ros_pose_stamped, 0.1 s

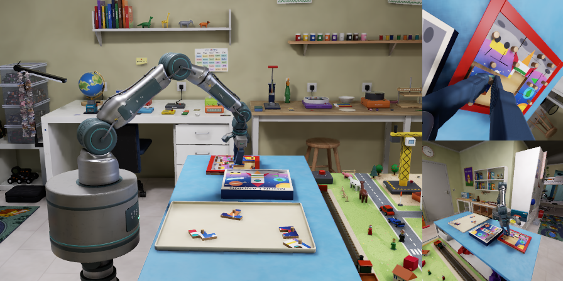R 507 468 852, -10 27 -96, -31 91 29, 10. Base. Camera 754 -1665 1475, -16 96 -24, 99 17 -1
pose: {position: {x: 0.5066, y: 0.4676, z: 0.8518}, orientation: {x: 0.164, y: -0.976, z: -0.142, w: 0.028}}
gripper: {position: 0.0095}
base: {forward: 0.0000, left: 0.0000, turn_left: 0.000}

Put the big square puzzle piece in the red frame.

pose: {position: {x: 0.5066, y: 0.4669, z: 0.8458}, orientation: {x: 0.163, y: -0.976, z: -0.143, w: 0.027}}
gripper: {position: 0.0085}
base: {forward: 0.0000, left: 0.0001, turn_left: 0.000}
